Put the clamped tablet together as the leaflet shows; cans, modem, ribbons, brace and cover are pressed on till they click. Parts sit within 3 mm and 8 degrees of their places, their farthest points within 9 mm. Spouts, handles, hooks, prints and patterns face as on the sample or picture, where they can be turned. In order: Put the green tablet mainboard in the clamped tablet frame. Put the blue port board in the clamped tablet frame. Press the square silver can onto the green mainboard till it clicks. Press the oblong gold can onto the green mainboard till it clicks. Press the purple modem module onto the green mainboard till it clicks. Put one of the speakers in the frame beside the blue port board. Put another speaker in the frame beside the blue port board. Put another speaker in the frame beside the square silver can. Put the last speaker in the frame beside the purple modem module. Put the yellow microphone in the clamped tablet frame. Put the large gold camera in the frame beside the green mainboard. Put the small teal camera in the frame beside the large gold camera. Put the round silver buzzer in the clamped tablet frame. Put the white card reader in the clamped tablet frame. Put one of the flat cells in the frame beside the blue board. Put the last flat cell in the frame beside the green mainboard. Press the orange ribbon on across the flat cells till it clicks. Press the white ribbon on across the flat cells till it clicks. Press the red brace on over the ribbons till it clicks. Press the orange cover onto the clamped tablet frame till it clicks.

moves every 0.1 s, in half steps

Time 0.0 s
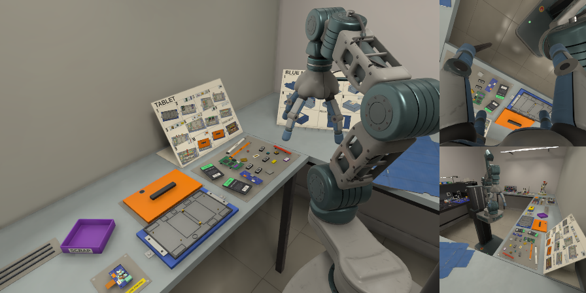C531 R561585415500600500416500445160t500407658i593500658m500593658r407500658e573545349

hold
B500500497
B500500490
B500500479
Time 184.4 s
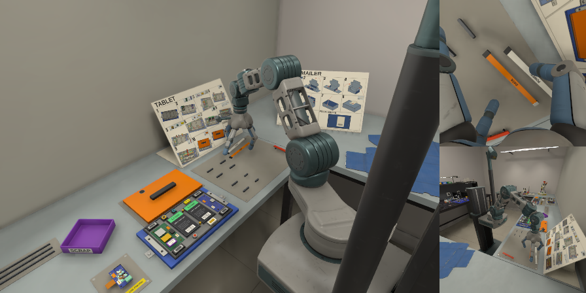C531 R518654510500600499559501581160t500373635i552500658m500623638r448500658e545556450

R503520509502514500500
R498510500502508500500
hold
hold
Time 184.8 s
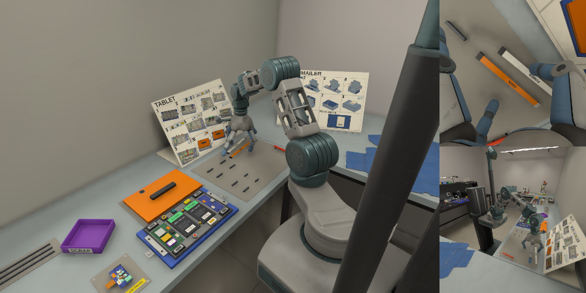C531 R518655510500600500563500578160t500373635i552500658m500623638r448500658e544557451

Rm500502498
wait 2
Ri497500501r504500501
Rm500502498r503500501
Ri492500499r508500499
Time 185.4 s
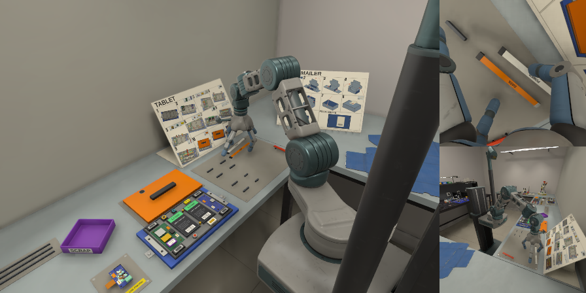C531 R518655510500600500563500578160t500373635i549500658m500622639r451500659e544557451

Ri492500499r508500499
Ri492500499m500502498r508500499
Ri492500498r508500498
Ri492500498r508500498
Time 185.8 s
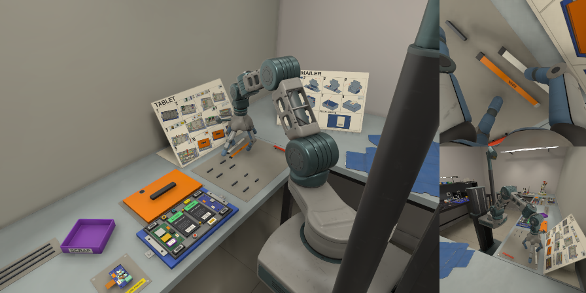C531 R518655510500600500563500578160t500373635i539500656m500622639r461500657e544557451

Ri492500498m500502498r508500498
Ri492500498r508500498
Ri492500498r508500498
Ri492500497m500502498r508500497
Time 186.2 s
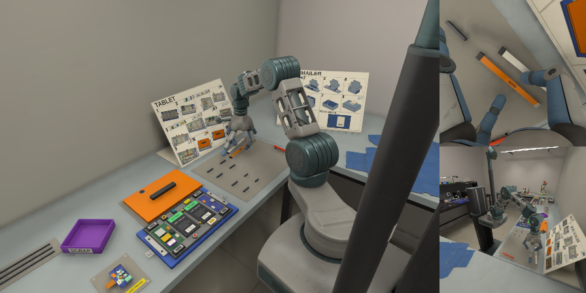C531 R518655510500600500563500578160t500373635i530500654m500622639r470500654e544557451

Ri492500497r508500497
R500502500i493500497r507500497
R500514500i493500497m500502498r507500497
R500528500i494500497r506500497
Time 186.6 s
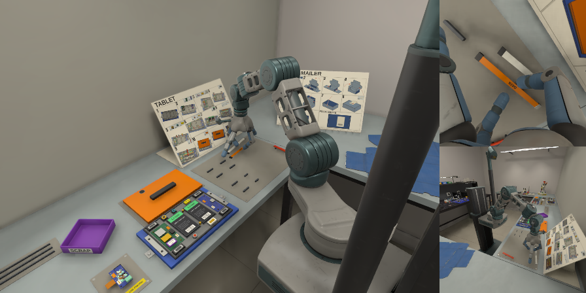C531 R518657510500600500563500578160t500373635i522500651m500621640r478500651e544558452

R500528500i494500497r506500497
R500520500i494500497m500502498r506500497e503510509
R500510500i494500497r506500497e505506505
Ri494500496r506500496
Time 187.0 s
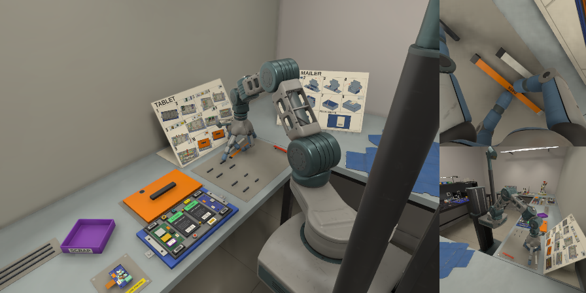C531 R518661510500600500563500578160t500373635i514500647m500620640r486500647e544560453

Ri494500496m500502498r506500496
Ri494500496r506500496
Ri497500498m500501499r503500498
Ri497500498r503500498
Ri497500498m500501499r503500498
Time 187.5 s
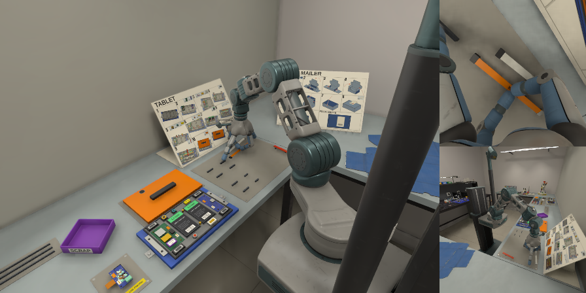C531 R518661510500600500563500578160t500373635i508500643m500619641r492500643e544560453

hold
Ri497500498
Rm500501499
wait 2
R500496500m500501499
R500492500
R500488500
R500488500m500501499
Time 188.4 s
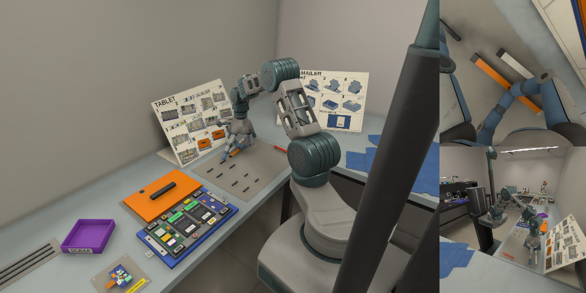C531 R518660510500600500563500578160t500373635i508500643m500619641r492500643e544559453

R500490500
R500492500
Rm500501499
hold
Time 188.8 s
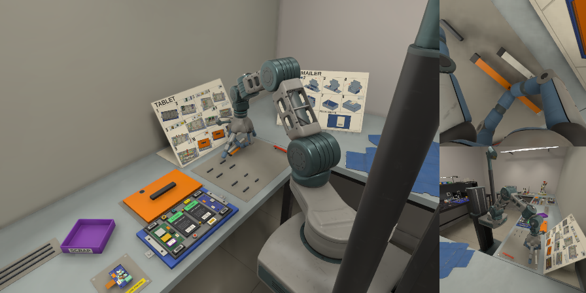C531 R518658510500600500563500578160t500373635i508500643m500619641r492500643e545558452

hold
R499490496500488500500m500501499
R495480491500472500500
R486476473500452500500
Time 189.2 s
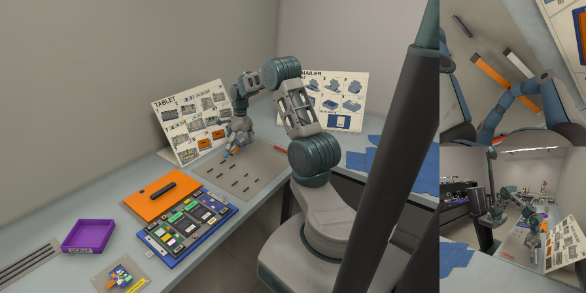C531 R517655509500600500551500586160t500373635i508500643m500618642r492500643e545557451

R477476454500434500500m500501499
R465480431500424500500
R458486414500422500500
R450494400500422500500m500501499
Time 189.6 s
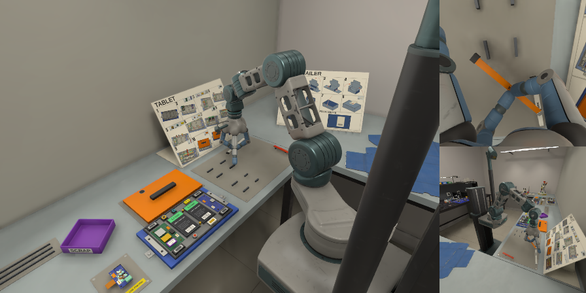C531 R509652493499600501498499600160t500373635i508500643m500618642r492500643e545551442

R445500391498422498500
R444500385498422498500
R442500385498424500500m500501499
R442500385498424500500
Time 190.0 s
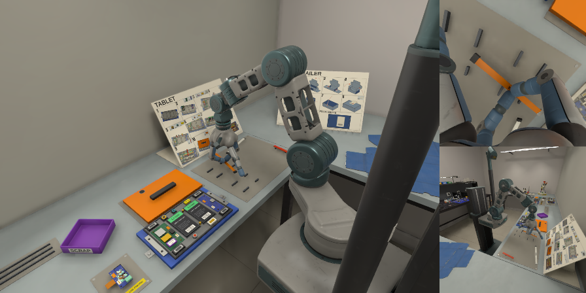C531 R497652469500600501445499583160t500373635i508500643m500617642r492500643e542546430

R442500387498422500500
R442500387498422500500m500501499
R444498387500424500500
R444500387500424500500
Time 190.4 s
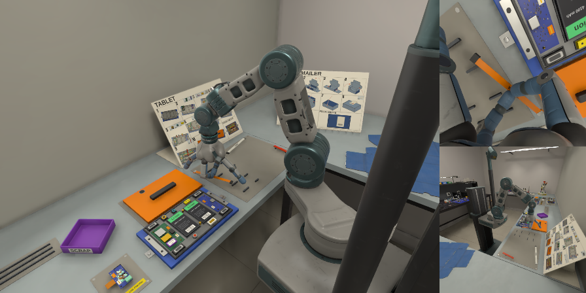C531 R487652448500600501411500546160t500373635i508500643m500617642r492500643e538544421

R442500385498422500500m500501499e475502467
R442500385498422500500
R446500389498424500500
R448500398500424500500m500501499
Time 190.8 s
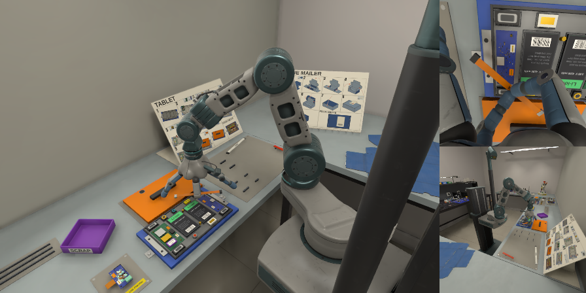C531 R473652421500600500401500483160t500373635i508500643m500616643r492500643e532544413

R454502409500424500500
R464506427498424500500
R473510445498426500500m500501499
R485514471500442500500
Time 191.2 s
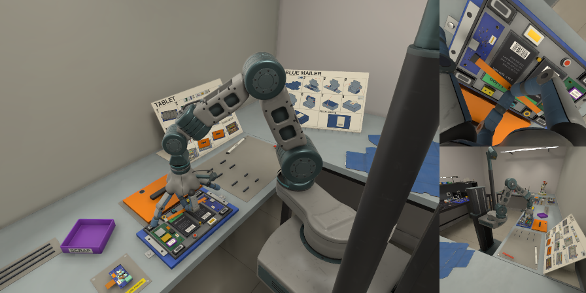C531 R466654407501600500424501434160t500373635i508500643m500616643r492500643e525546407

R494514489500462502500
R498508498500482502500m500501499
hold
R500500502
Rm500501499
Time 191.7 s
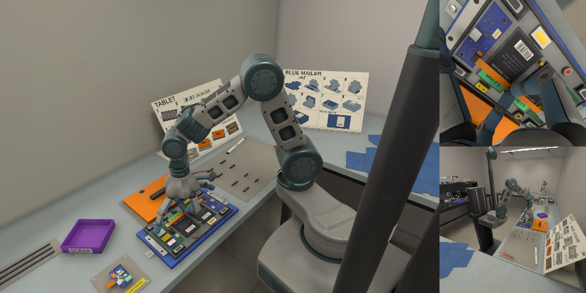C531 R466655407500600500433500426160t500373635i508500643m500615643r492500643e523546407

hold
hold
R502502500m500501499
R502506500
R502508500
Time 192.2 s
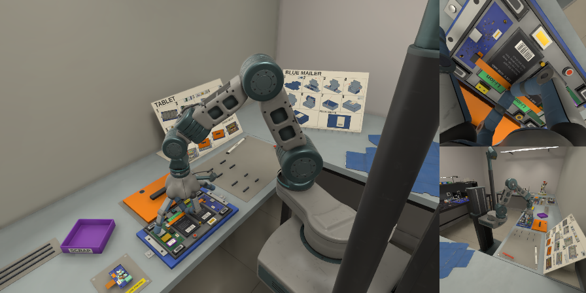C531 R466655407500600500433500426160t500373635i508500643m500614644r492500643e523546407

R500508500m500501499
R500508500
R500508500
R500512500i499500499r501500499
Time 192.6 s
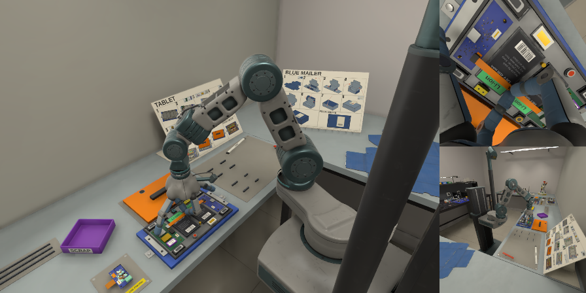C531 R466657407499600500433500426160t500373635i508500642m500614644r492500642e523547407

R500514500
R500514500500502498500
hold
hold
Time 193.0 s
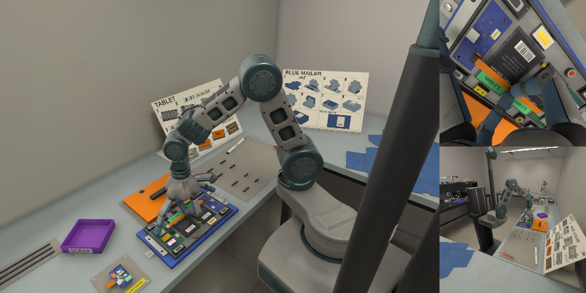C531 R466657407499600500432499426160t500373635i508500641m500614644r492500641e522547407

R502516500500500498500i500500501r500500501
R502520500
hold
hold
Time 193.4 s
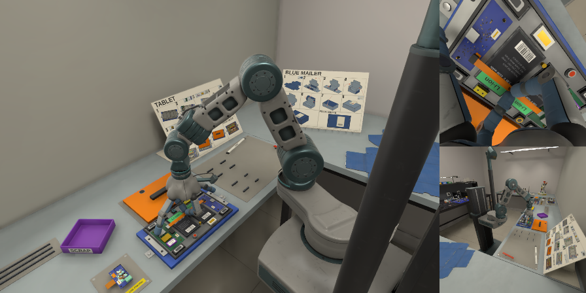C531 R466657407499600499432499426160t500373635i509500641m500614644r492500641e523547407

R500518500
hold
R500516500
R500506500
R500496500m500501500
R500494500
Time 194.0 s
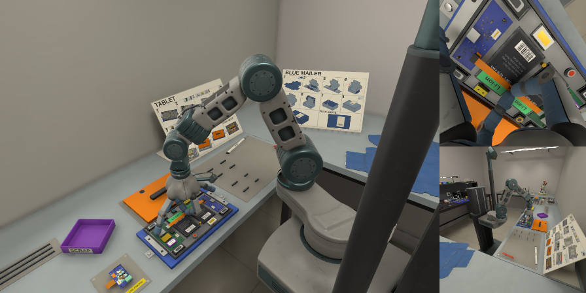C531 R466657407500600499432499426160t500373635i509500642m500615643r491500642e523547407

Rm500501500
Rm500502499
Rm500503498
hold
Rm500503498
Ri501500500r501500500
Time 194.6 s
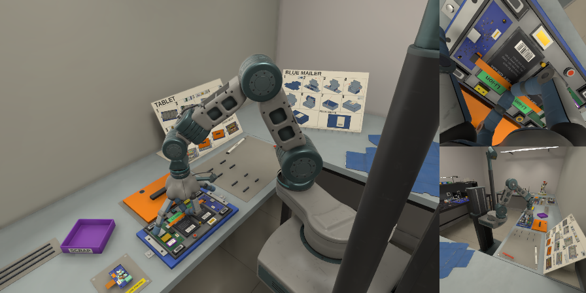C531 R466657407500600500432500426160t500373635i509500643m500619641r491500643e523547407

Rm500502498r498500502
Ri501500500m500502498
Ri502500502
Ri502500502m500501499r497500502
Ri502500502
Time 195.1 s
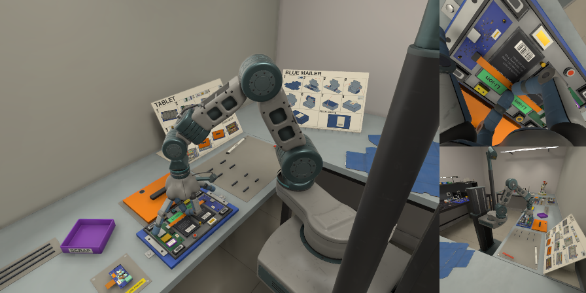C531 R466656407500600500432500426160t500373635i511500644m500619641r490500644e523547407

Ri503500502
Ri502500501m500501499
Ri502500501
Ri502500501
Ri502500501m500501499
hold
Ri502500500
R500498500i505500501m500502498r493500504
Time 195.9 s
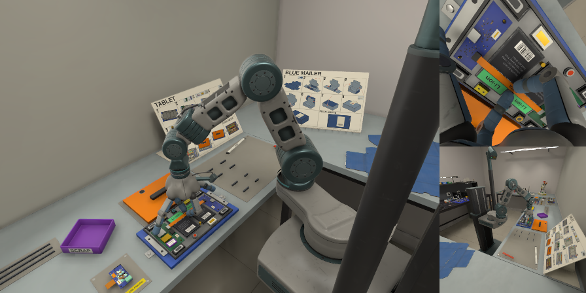C531 R466656407500600500432500426160t500373635i515500646m500618641r489500644e523547407

R500488500
R503480507500504500500i505500502m500502498r493500504
R508472524500514500500i507500503m500502498r493500504
R519472546500530500500i507500503r493500503
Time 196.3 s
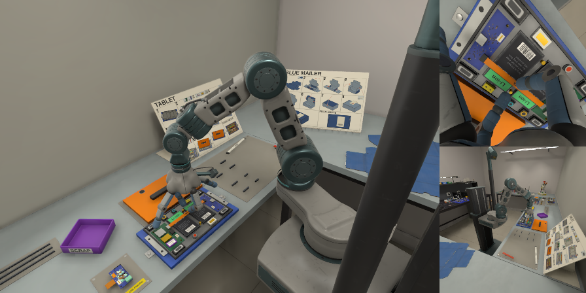C531 R467652410500600500427500431160t500373635i522500648m500617642r481500649e526546408

R529480570500550500500i507500503m500502498r493500503
R538488587500566500500i507500503m500502498r493500503
R544494603500574500500i507500503r493500503
R546498611500576500500i507500503m500502498r492500503
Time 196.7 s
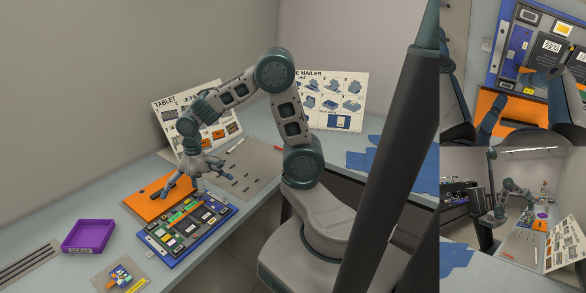C531 R475649429500600500404500473160t500373635i530500652m500616643r472500653e533544414

R548502613500576500500i508500502m500502498r492500503
R548502613500576498500i508500502r492500502
R548500613500576498500i508500502m500502498r492500502
R546500613500574500500i508500502m500502499r492500502
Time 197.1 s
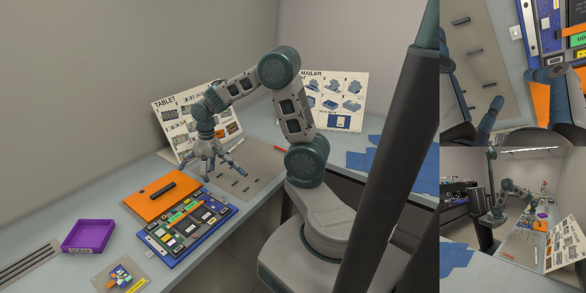C531 R485650453500600499404500529160t500373635i540500654m500615643r463500656e537545422

R548500612500574500500i508500502r492500502
R548500613502574500500i508500501r492500501
R546500613502576500500i506500501m500502498r493500501
R546500613502576500500i504500501m500503498r493500501
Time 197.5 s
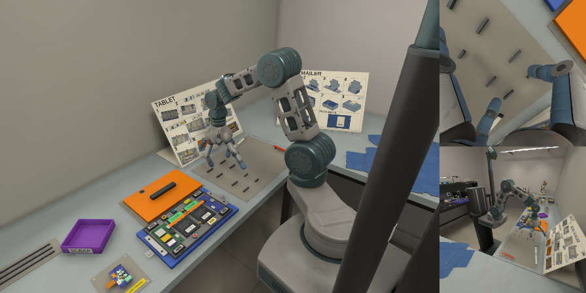C531 R496650477500600499434500575160t500373635i548500656m500617642r454500657e539548432

R548500613502574500500i503500501r494500500
R548500613500574500500i503500501
R548500613500574500500m500502498
R545502609502574498500m500502498
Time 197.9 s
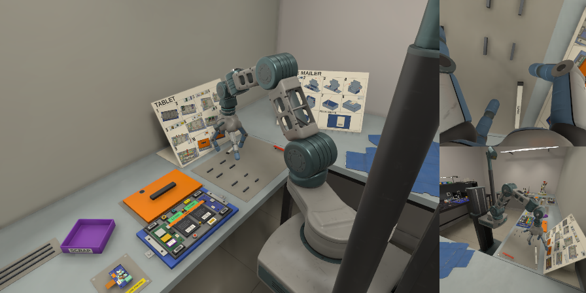C531 R505650498500600499477501597160t500373635i551500657m500620641r449500657e540554444

R540504598502576498500r499500500
R534506585502576500500m500502498
R529512568502574500500
R520516548502568500500e505532531
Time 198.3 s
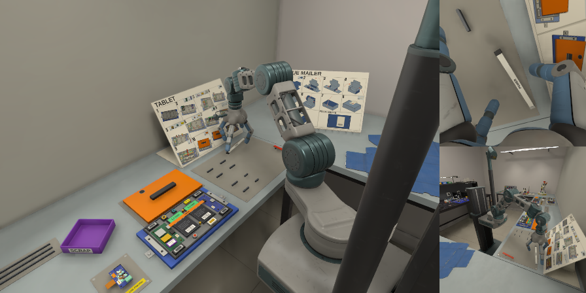C531 R513652518500600499538501593160t500373635i551500657m500618641r449500657e540562455

R508518526502552500500m500502498
R504516511502532500500
R500508502502514500500m500502498
Rm500502498
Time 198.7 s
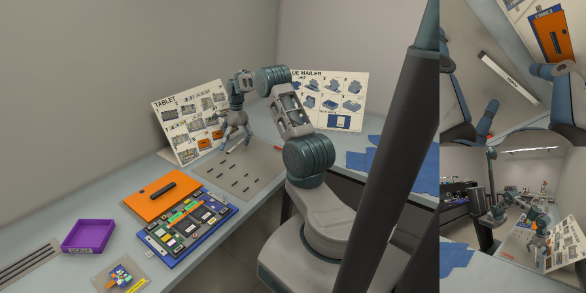C531 R514654520500600500557500582160t500373635i551500657m500617642r449500657e540565458

hold
Rm500502498
Ri496500501m500502498r504500501
Ri497500501r503500501
Ri492500499m500502498r508500499
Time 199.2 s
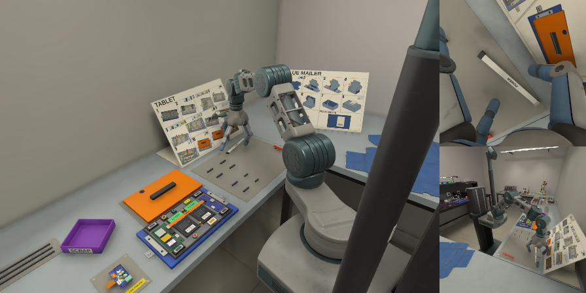C531 R514654520500600500556500583160t500373635i548500658m500616643r452500658e540565457

Ri492500499m500502498r508500499
Ri492500499m500502498r508500499
Ri492500498m500502499r508500498
Ri492500498r508500498
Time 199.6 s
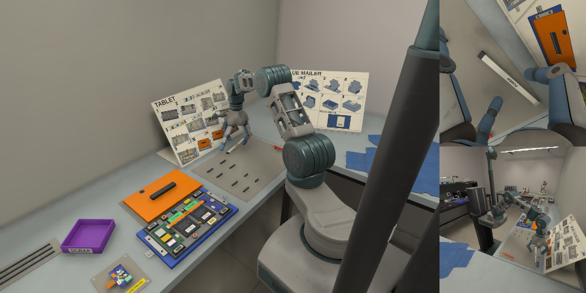C531 R514654520500600500556500583160t500373635i538500656m500616643r461500656e540565457

Ri492500498r508500498
Ri492500498m500502498r508500498
Ri492500498m500503498r508500498
Ri492500497r508500497
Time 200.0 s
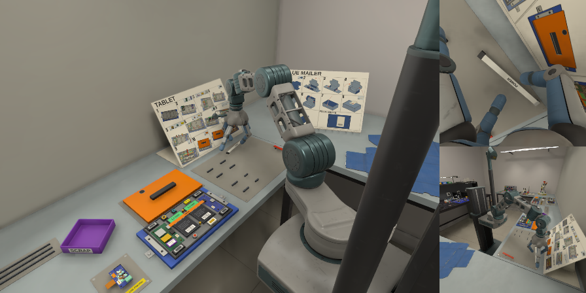C531 R514654520500600500556500583160t500373635i529500654m500618642r471500654e540565457

Ri493500497r507500497
Ri493500497m500502498r507500497
R500504500i494500498m500502499r506500498
R500522500i495500497r505500497
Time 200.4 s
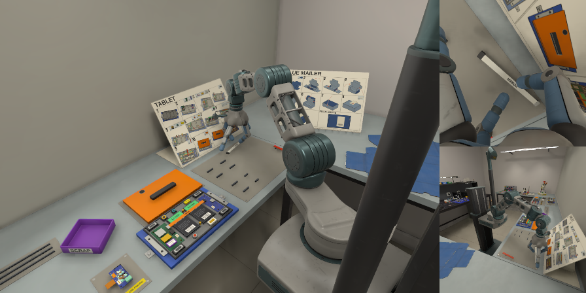C531 R514655520500600500556500583160t500373635i521500650m500621640r479500651e540565457

R500534500i495500497r505500497
R500532500i495500497m500503498r505500497
R500522500i495500497m500503497r505500497
R500512498i495500497m500504497r505500497
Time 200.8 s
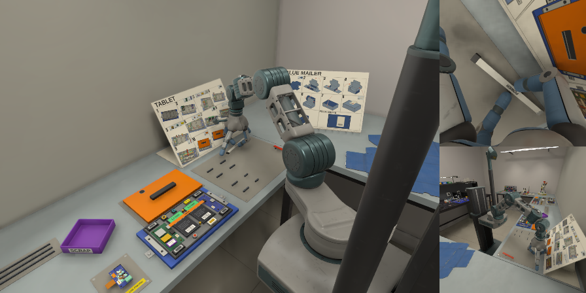C531 R514660520500600500556500583160t500373635i516500647m500623638r484500647e540567459

Ri495500497r505500497
Ri495500497r505500497
Ri495500497m500502498r505500497
Rm500501499
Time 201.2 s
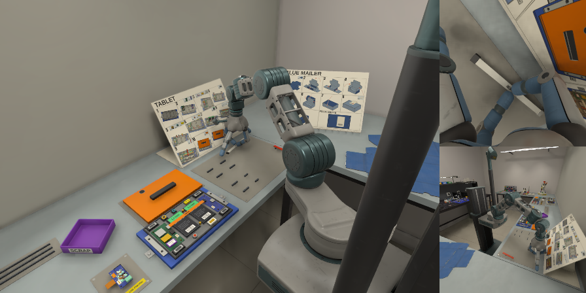C531 R514661520500600500556500583160t500373635i510500644m500627636r489500644e540567459

Ri497500498m500501499r503500498
Ri497500498m500501499r503500498
Ri497500498r503500498
Ri497500498m500501499r503500498
Rm500501499
hold
Rm500501499
Rm500501499
hold
R500498500m500501499
